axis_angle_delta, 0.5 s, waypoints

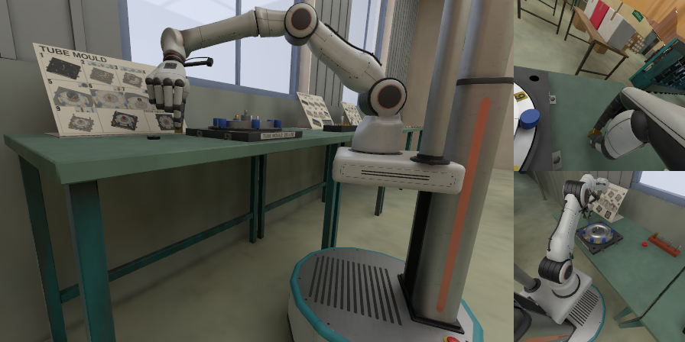R 647 296 868, 0 0 -100, -45 89 0, 0, tips 21 50 176, 23 79 178, 9 62 92, -14 58 82, -31 58 74. Base. Camera 161 920 888, 33 -92 -21, -94 -34 3

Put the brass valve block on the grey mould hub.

position: -5.8 -7.2 6.4; rotation: 0.03 0.00 -1.00 17.3; thumb: 0.2 1.6 -0.5; index: 0.3 -1.6 -0.6; middle: 0.0 0.2 -0.3; ring: -0.1 0.3 -0.2; little: 0.0 0.0 -0.1
base: 0.0 0.0 0.0
